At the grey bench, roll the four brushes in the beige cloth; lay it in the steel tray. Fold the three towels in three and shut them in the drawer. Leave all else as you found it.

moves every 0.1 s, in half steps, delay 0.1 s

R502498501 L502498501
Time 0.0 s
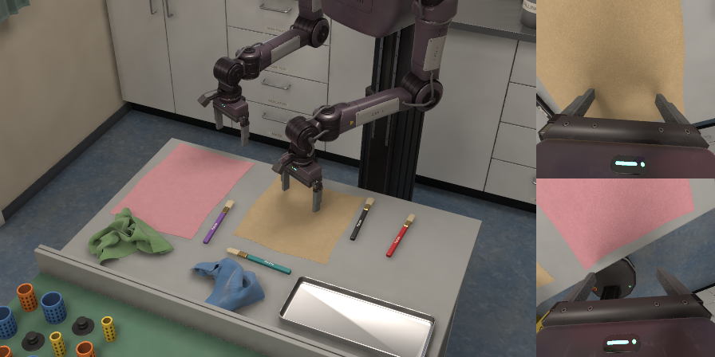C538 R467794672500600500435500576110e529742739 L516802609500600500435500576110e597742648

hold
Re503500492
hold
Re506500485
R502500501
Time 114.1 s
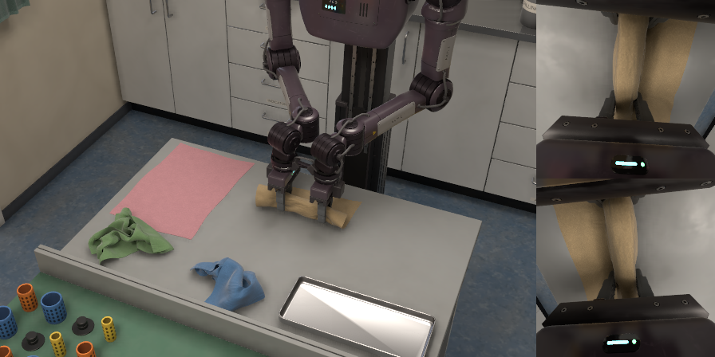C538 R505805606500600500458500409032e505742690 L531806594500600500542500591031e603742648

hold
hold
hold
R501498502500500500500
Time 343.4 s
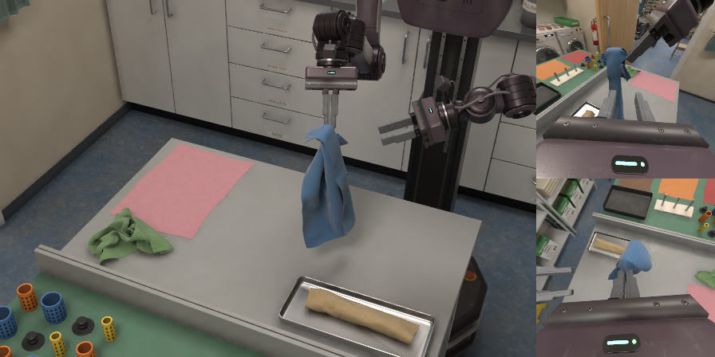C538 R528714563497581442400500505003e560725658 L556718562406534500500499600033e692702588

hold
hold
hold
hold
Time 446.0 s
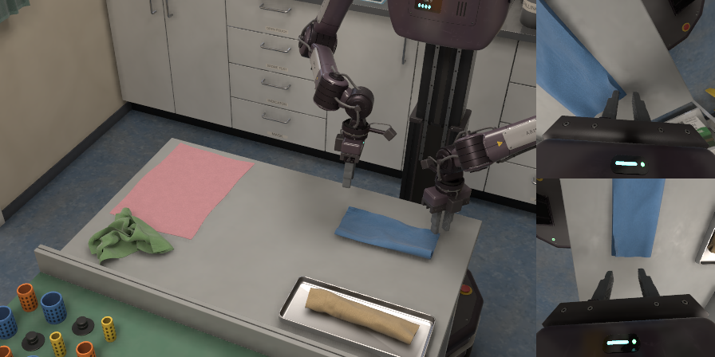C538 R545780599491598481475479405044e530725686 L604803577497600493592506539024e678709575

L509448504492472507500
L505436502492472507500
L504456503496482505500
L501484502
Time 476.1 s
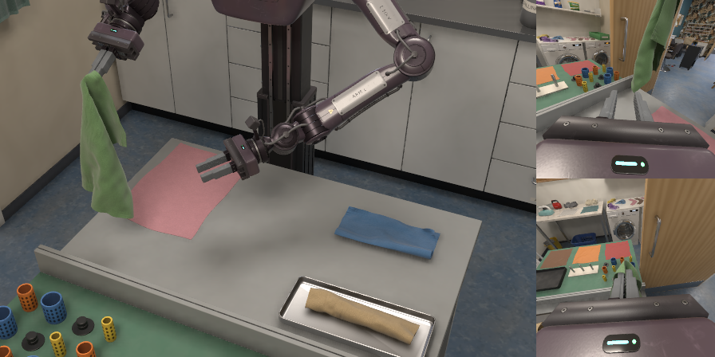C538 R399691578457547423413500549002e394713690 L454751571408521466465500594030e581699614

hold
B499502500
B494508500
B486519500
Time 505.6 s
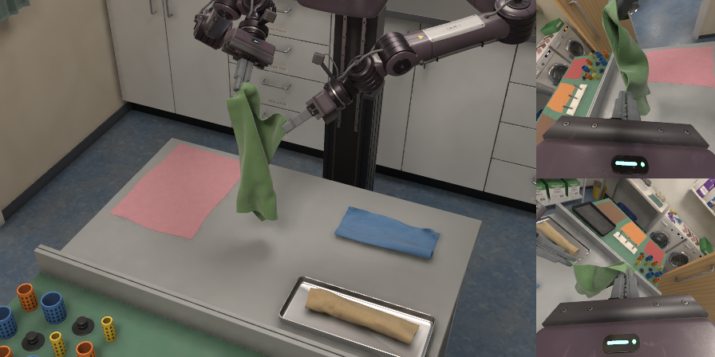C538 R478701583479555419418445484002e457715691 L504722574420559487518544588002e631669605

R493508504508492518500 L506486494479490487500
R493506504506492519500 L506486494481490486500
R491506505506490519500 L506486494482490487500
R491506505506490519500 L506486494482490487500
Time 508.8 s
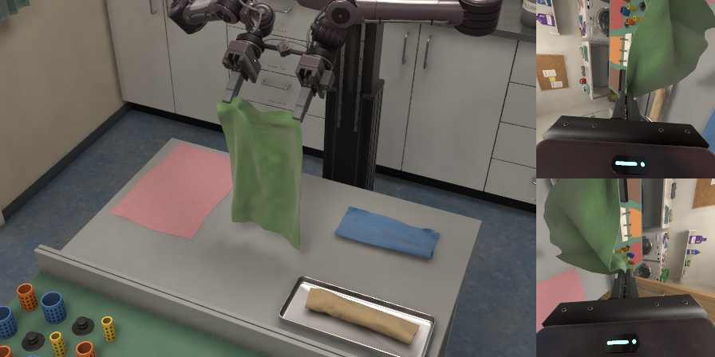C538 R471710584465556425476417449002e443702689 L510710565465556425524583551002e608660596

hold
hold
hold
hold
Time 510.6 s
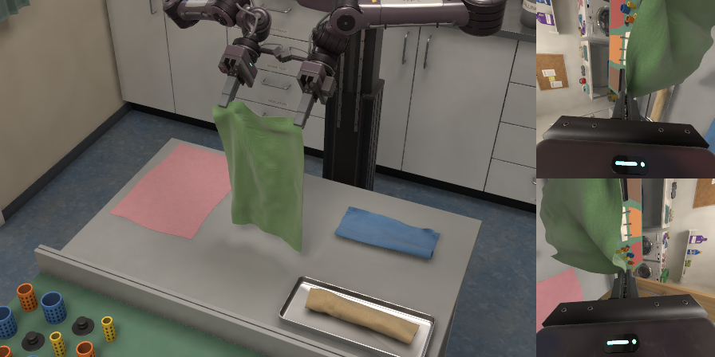C538 R469711581465556425476417449002e439697689 L511712561465556425524583551002e610660596

R492506493 L502504487
R492504493502500499500 L505506488
R492504493 L505506488500500500500
R493504492 L504504486
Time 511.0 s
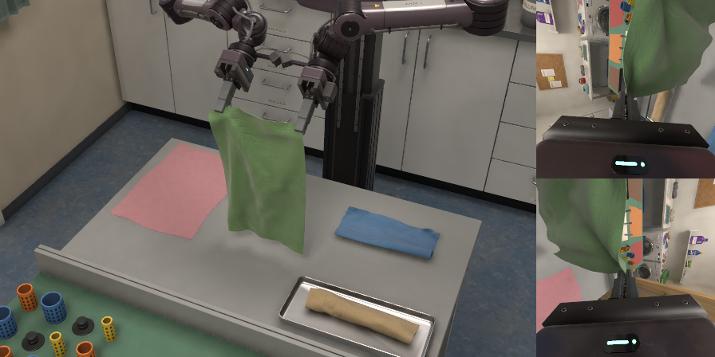C538 R467713579465557425476418448002e437695689 L511713558465556425524583551002e612660597

R492506493 L502504487
L502502495
hold
L502498503500498500500
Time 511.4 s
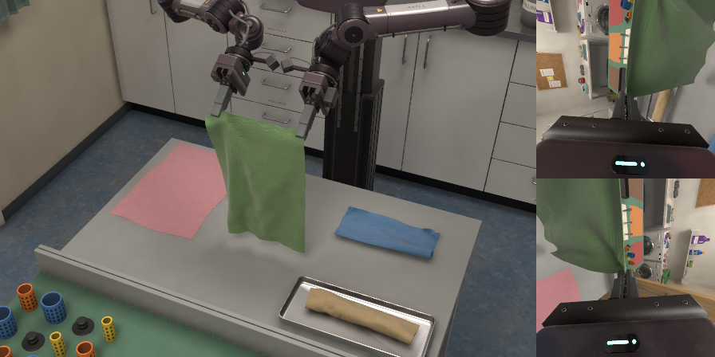C538 R465715577465557426476418448002e436693689 L512715555465557425524582551002e613660597

L502498503
R501498502
hold
hold
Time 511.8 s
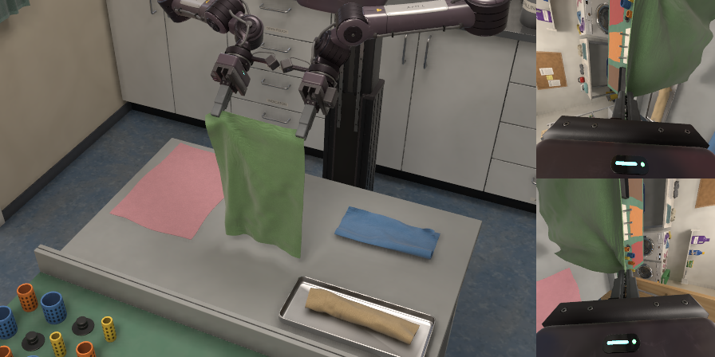C538 R465715577465557425476418448002e436693689 L512715555466557425523582552002e612660597

hold
hold
hold
hold
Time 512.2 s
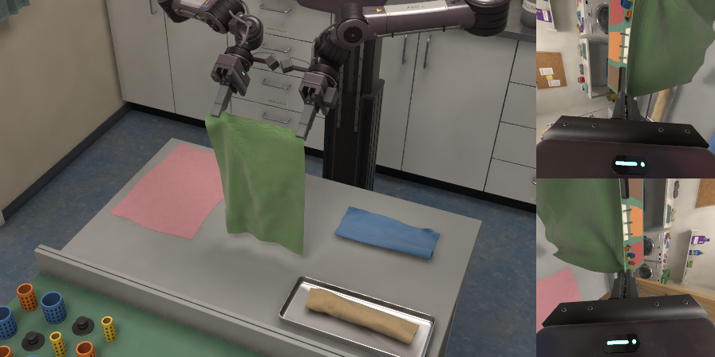C538 R465715577465557425476418448002e436693689 L512715555466557425523582552002e612660597

hold
hold
hold
hold
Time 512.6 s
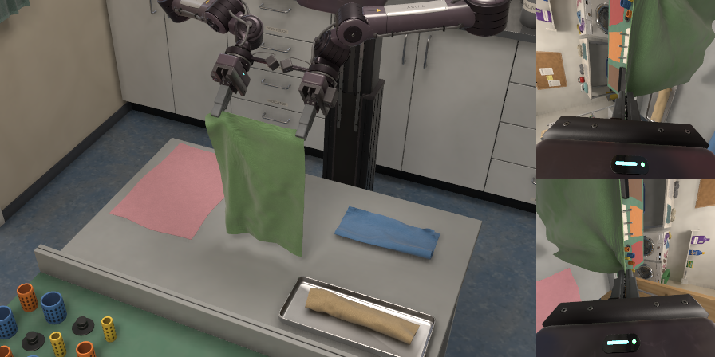C538 R465715577465557425476418448002e436693689 L512715555466557425523582552002e612660597

hold
hold
hold
R477504492 L477504492501500497500e468496493
R456508483502500499500 L454510482
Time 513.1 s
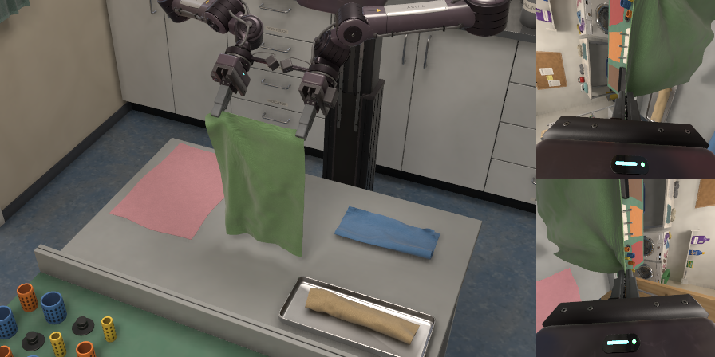C538 R465715577465557425476418448002e436693689 L512715555466557425523582552002e612660597

R450512480 L451514482502502499500
R461516483502500499500 L462516485
R476516490 L475516489
R488518495 L488518495500500500500
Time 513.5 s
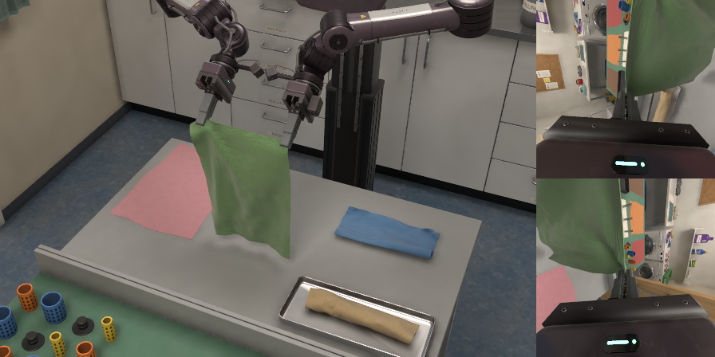C538 R456718572466558426475419447002e434690690 L502718551466558426525581553002e603661596

R500520500503500501500 L500520500502500499500
R511524503504500500500 L511524503503500498500
R521528504503500498500 L521528504503500498500
R528530505503500498500 L528530505503502498500
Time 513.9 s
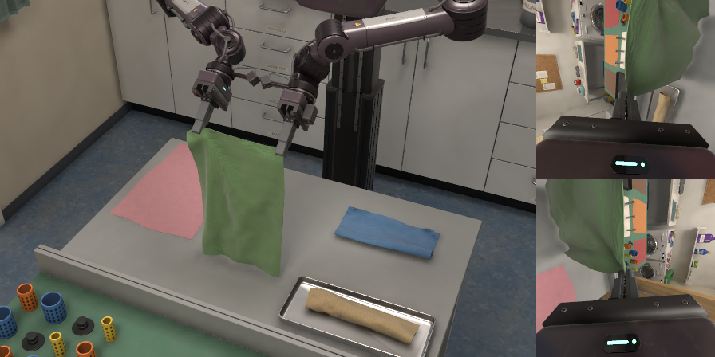C538 R455723572466560427475420446002e434690690 L501723550467560427526580554002e601663596

R532530507503500498500 L532528507503502498500
R533526509503500498500 L534526511505500497500
R533524514506500499500 L531524515e514502504
R530524517506500499500e512508489 L531522515503500498500e515500503
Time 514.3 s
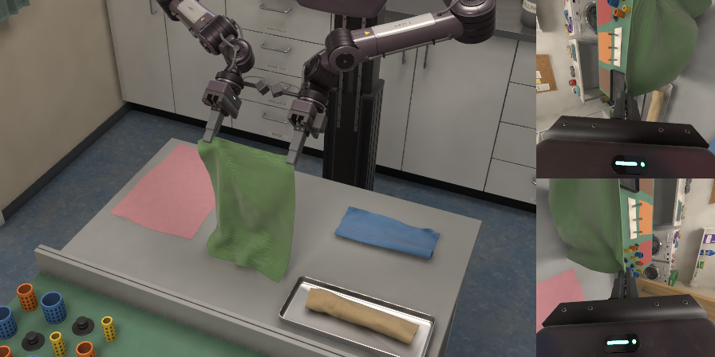C538 R461729572467562429474422444002e436692689 L507729551467563429527578557002e606664596

R526522518505500497500 L528522517505500497500e516502500
R524522519505500497500 L525524520505500497500
R522524522505500497500 L522524522505500497500
R519524526505500497500 L520524523505500497500
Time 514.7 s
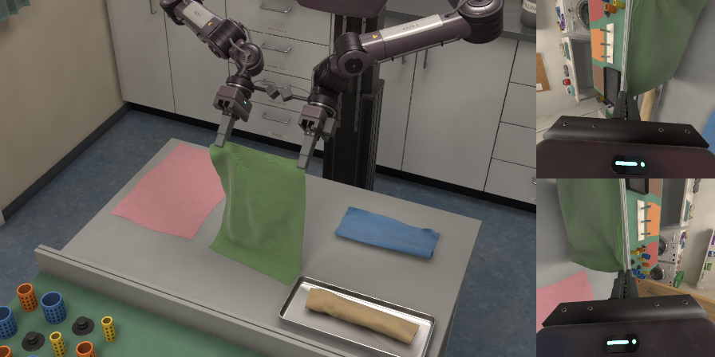C538 R467735576468566432472425440002e438695688 L513735554468566432529575559002e610665597

R517524527505500497500 L519524526505500497500
R517524527505500497500 L517524527505500497500
R516526528506500499500 L516524528505500497500
R513524527506500499500 L516524528505500497500
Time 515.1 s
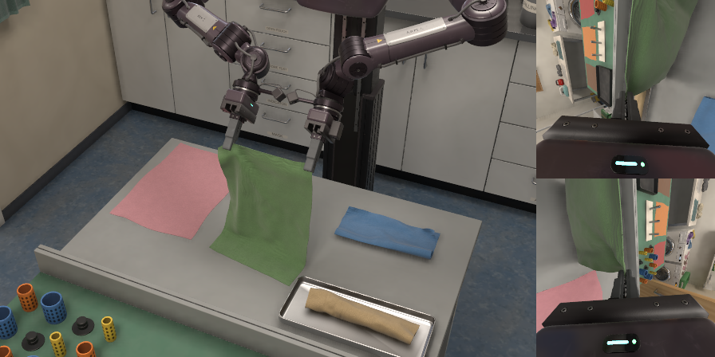C538 R471741581469569434471428438002e439698690 L517741559470569434530572562002e613667598

R510514517 L510514517
L504504507
hold
hold
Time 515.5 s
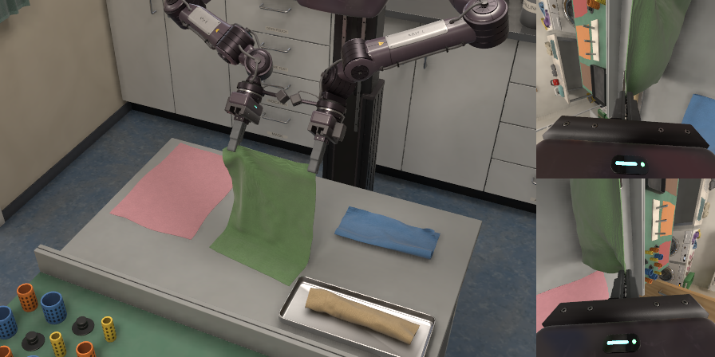C538 R473744584470571436470429436002e440699691 L519744563470571436531570564002e614668598

hold
hold
hold
hold
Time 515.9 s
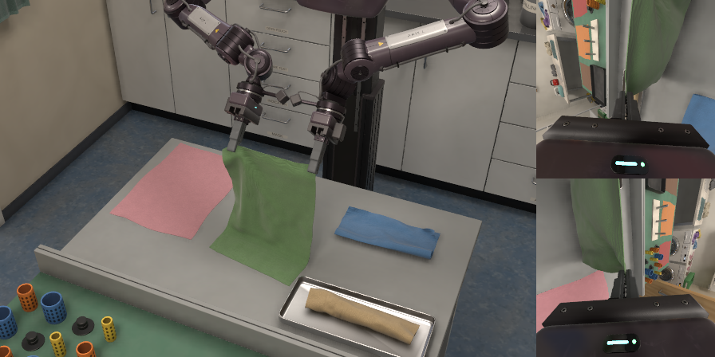C538 R473744584470571436470429436002e440699691 L519744563470571436531570564002e614668598

R499500503
hold
hold
hold
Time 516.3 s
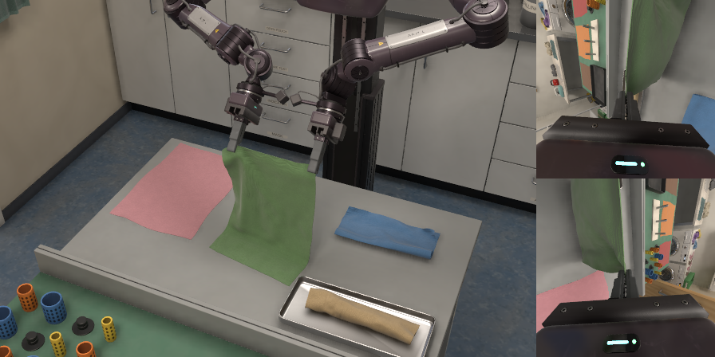C538 R472744584470571436470429436002e439699691 L519744563470571436531570564002e614668598

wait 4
R507508521502500499500 L507508521502500499500
R514520541505500497500 L513520539505500497500
R515524547505500497500 L516524546505500497500e498508501
R515522544505500497500 L516522546506498499500e498506501
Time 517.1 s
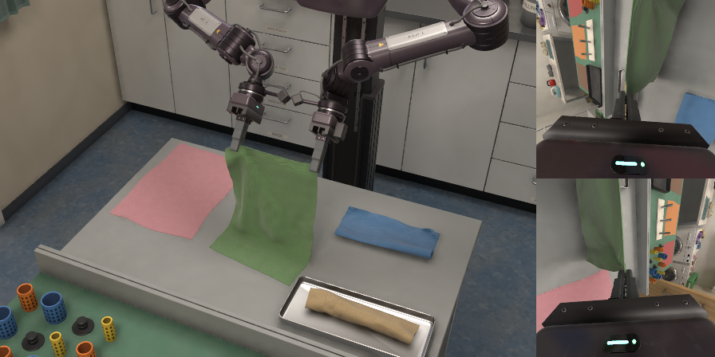C538 R474747589471573438469431434002e439701693 L521747568471573438531569566002e614669598

R515524544507500496500 L515524544508498498500
R515526544508500498500 L514526542507500496500
R517526543506498499500 L514526542505500497500
R517526543505500497500 L517526543505500497500
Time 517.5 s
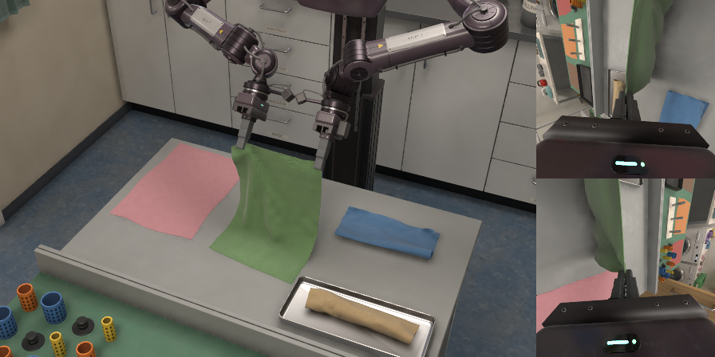C538 R478753599472576441468435431002e439703698 L524753577473576441532565569002e615671599

R517524543507500496500 L517524543505500497500
R517526543507500496500 L517524543507500496500
R517526543505500497500 L517526543508500498500
R517526543505500497500 L517526543506500499500e499508503
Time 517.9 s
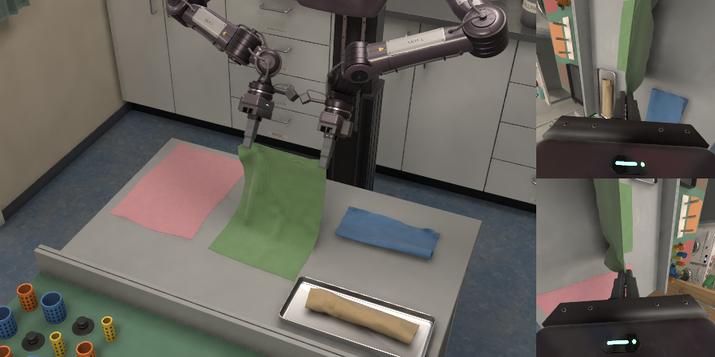C538 R481758608474579445466439428002e439704703 L528758586475579445533561572002e616675600

R516526541507500496500 L516526541507500496500
R518526540510500497500 L516524541509500495500
R518526540511500496500e508516509 L517526543510500494500
R519528542510500494500e509512511 L517526543510500497500
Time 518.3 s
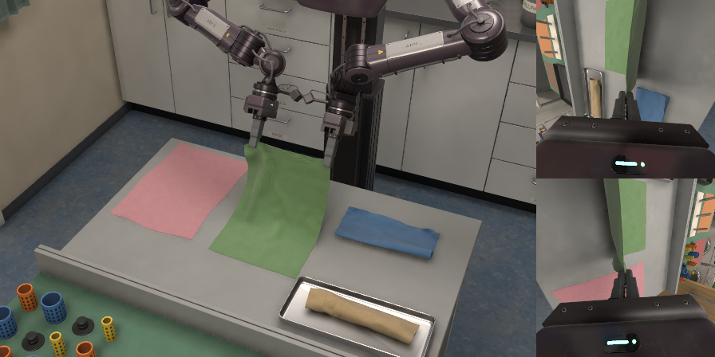C538 R485764617476583449465444425002e439705707 L531764595477583449535556575002e616677601

R516526541510500494500 L516526541510500497500
R517528543511500496500 L518528540510500494500
R519528542510500497500 L519528542510500494500
R518528540509500495500 L518526540510500494500
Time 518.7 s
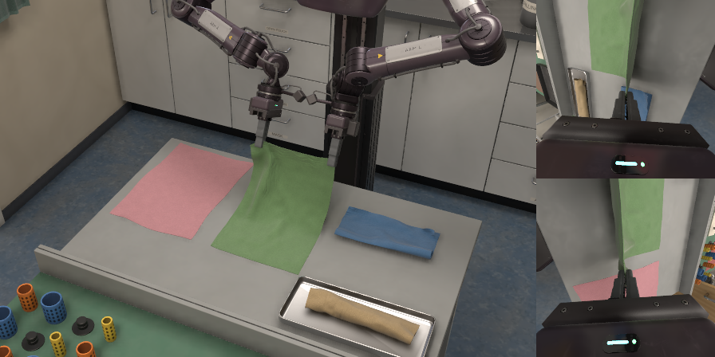C538 R489770625479588456463452421002e441708710 L535771604480587456537549579002e615681602

R516526541510500494500 L518526540511500496500
R516528541511500496500 L518528540510500497500e496510505
R518528540511500496500 L518528540509500495500e494510501
R518526536509500495500 L516526537509500495500
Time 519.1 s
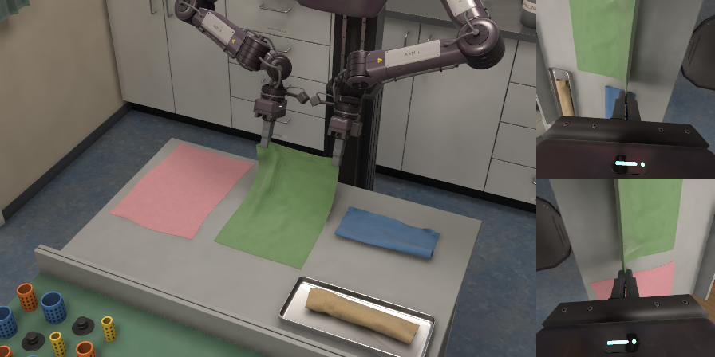C538 R492777634483591463461459417002e443711714 L539777612482591463538541583002e615684603

R511516524505500497500 L511516524507500496500
R503506510
hold
hold
